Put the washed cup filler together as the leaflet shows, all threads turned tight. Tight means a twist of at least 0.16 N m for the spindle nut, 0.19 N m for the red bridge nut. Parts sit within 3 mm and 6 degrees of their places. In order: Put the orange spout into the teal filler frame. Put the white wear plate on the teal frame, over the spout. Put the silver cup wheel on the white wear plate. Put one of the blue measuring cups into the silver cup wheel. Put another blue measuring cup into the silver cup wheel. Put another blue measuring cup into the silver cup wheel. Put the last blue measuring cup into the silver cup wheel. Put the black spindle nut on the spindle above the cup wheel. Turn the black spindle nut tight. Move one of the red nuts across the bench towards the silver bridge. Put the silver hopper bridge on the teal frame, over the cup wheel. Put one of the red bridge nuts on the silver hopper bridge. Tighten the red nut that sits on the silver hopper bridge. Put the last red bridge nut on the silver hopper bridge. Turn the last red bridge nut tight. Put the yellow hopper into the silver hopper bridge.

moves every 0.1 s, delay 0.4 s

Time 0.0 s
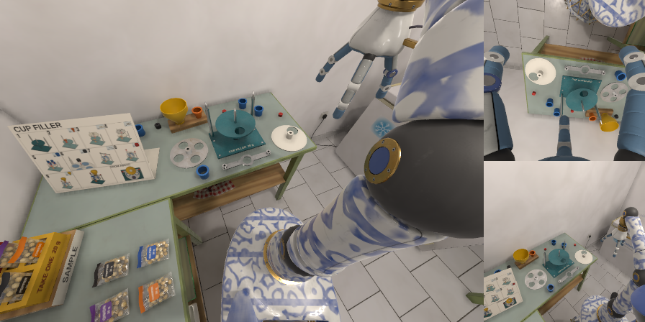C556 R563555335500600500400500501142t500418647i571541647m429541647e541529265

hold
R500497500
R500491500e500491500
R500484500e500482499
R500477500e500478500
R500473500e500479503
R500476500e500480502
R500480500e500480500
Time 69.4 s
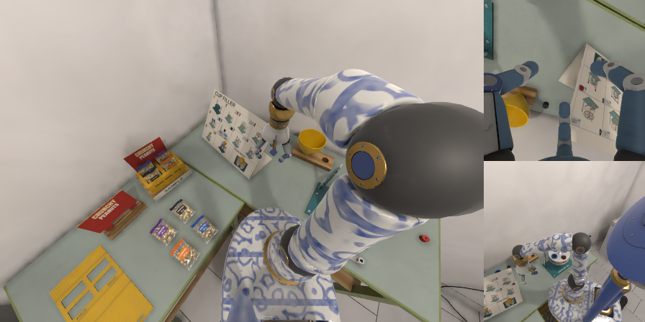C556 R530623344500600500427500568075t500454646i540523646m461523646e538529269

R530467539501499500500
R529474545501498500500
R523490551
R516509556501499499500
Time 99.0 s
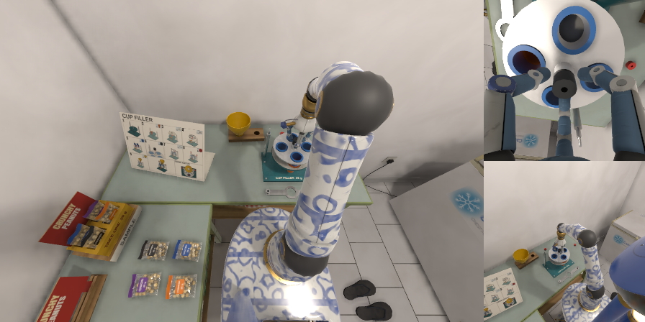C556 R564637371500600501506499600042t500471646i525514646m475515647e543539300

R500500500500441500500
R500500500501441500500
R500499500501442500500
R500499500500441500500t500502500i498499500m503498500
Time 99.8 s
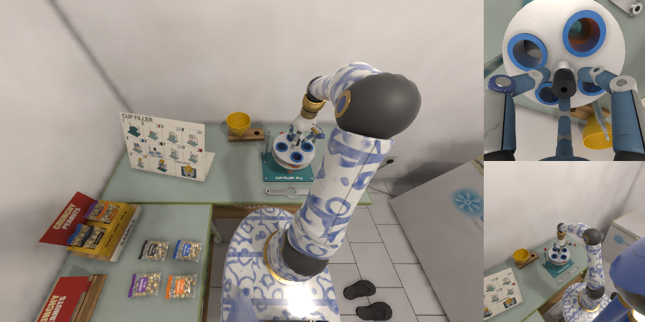C556 R564637371500600500401500484042t500471646i525514647m475515647e551539298

R500501500500523500500t500504497i494496496m508497495
R500501499500547500500t500508494i488493492m515493491
R499501499499558500500t500511493i483490489m518488489
R500500500499560500500i483492491m517489491e487500503
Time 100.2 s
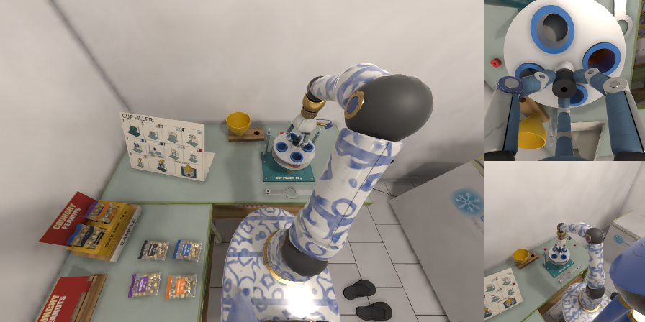C556 R564637371500600500430500428027t500479648i519511648m481510649e553539298

R500499500500560500500i484493492
R500499500500559500500
R500500499500559500500m516490492
R500500499499559500500i483494492
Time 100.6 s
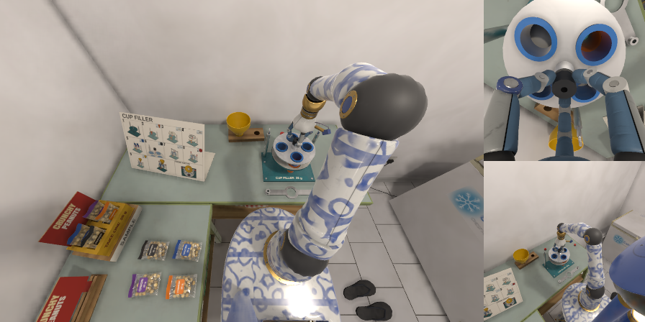C556 R564637371500600500401500489026t500479646i518509646m482511646e549539299

R500499499499559501500
R500500500500559500500m516489491
R500500500500559500500
R500500500500559500500
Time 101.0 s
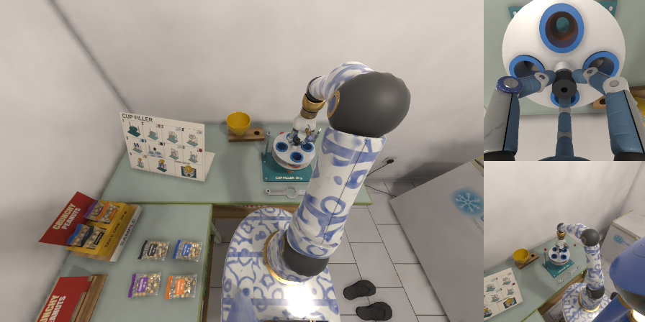C556 R564637371500600500430500572026t500479646i518509646m482511646e545539299

R500500500499559500500
R500500499499559500500
R500500499500559500500
R500500499500559500500
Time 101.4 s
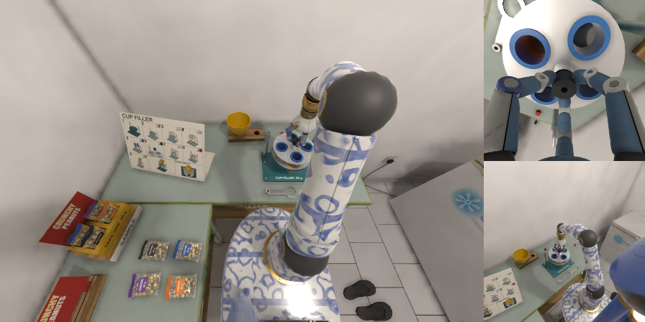C556 R564637371500600500524500597025t500479646i518510646m482511646e542539300

R500500500500559500500
R500500500500559500500m515488491
R500500499500559500500
R500500499500559500500e486503505
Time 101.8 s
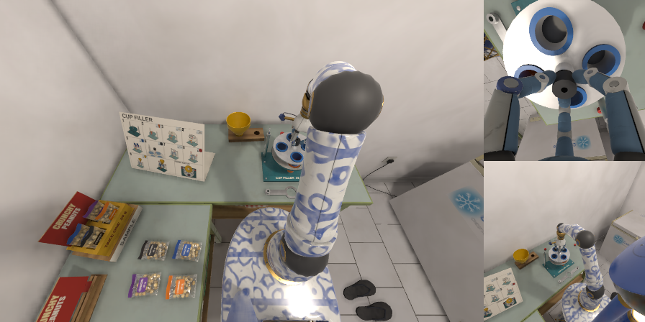C556 R564637371500600500586500552025t500479646i518510646m482511646e538539302

R500500499499559501500
R500500500499559500500
R500500500499559500500
R500500500500559500500
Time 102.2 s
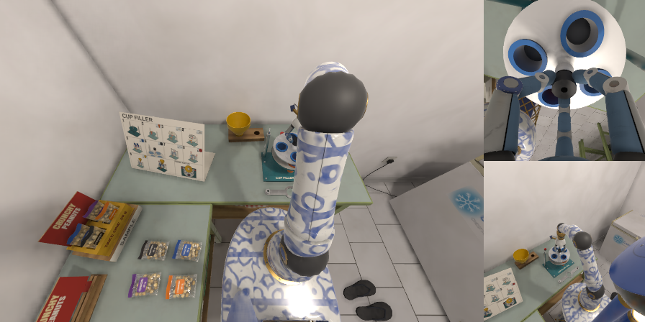C556 R564637371500600500594500465025t500479646i518510646m482510646e532540303

R500501500500559500500
R500501500499555500500t500509496i487496494m512492494
R500500500499533500500t500503499i496498498m504497498
R500500500500511500500t500499500i501500500m500501500
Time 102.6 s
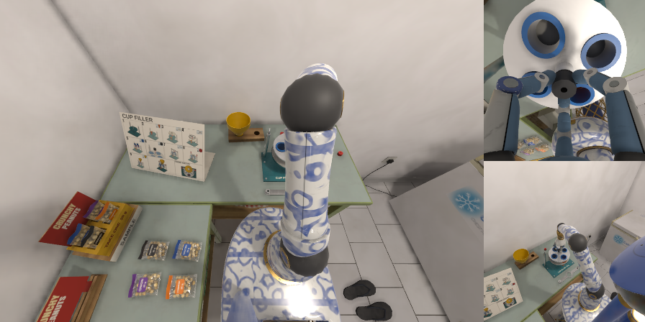C556 R564637371500600500520500402025t500479646i518510646m482510646e527543305

R500501500500502500500t500498500i501500500m499500500
Rt500498500i501501500m499500500
R500500500t500498500i502501500m498500500
Rt500495500i505504500m494503500
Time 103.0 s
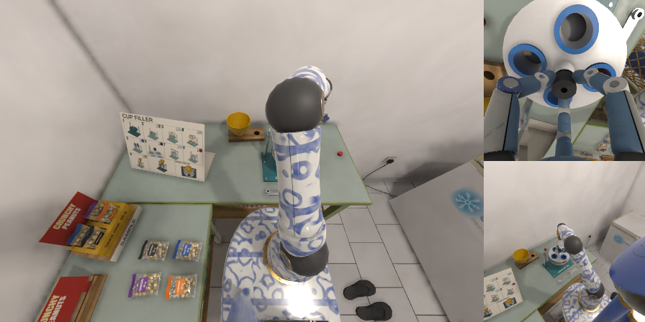C556 R564637371500600500468500405028t500478646i519510646m481511647e523544307

Rt500495500i505504500
Rm496503500
hold
hold
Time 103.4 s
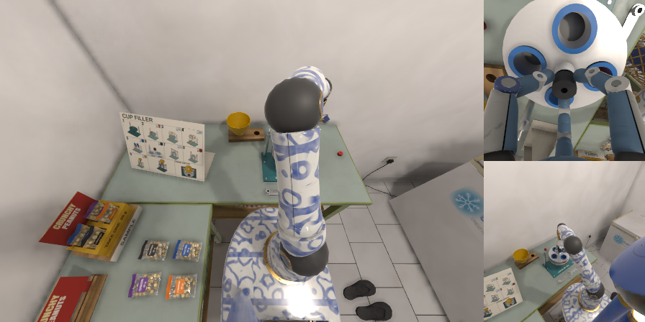C556 R564638371500600500468500405033t500475646i521511646m479512647e523544307

Rt500499500
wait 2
R500500500500475500500
R500500500500450500500
R500499500501442500500
R500499500501441500500
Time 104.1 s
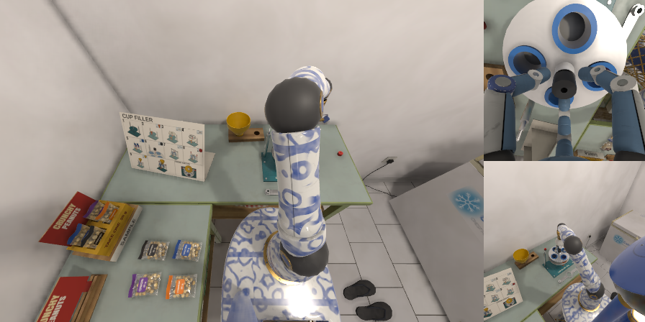C556 R564638371500600500468500405043t500471646i525515646m475515647e523544307

R500499499501441500500
R500499500501441500500
R500499500501441500500
R500499500500441500500
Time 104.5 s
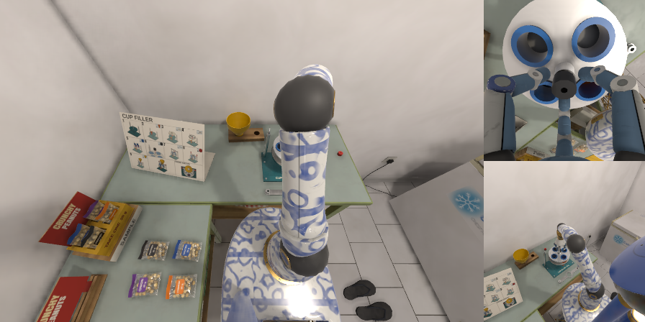C556 R564638371500600500537500407043t500470646i525515646m475515647e529542305

R500499500500441500500
R500500500501441500500
R500500499501441500500
R500500500500441500500
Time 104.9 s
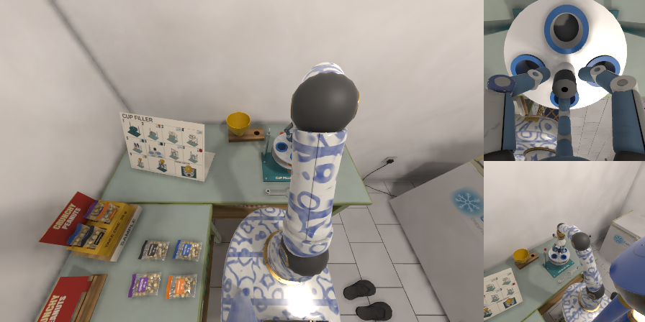C556 R564637371500600500598500482043t500470646i525515646m475515647e535540303

R500500500500441500500
R500500500500441500500
R500499500500441500500
R500499500500442500500
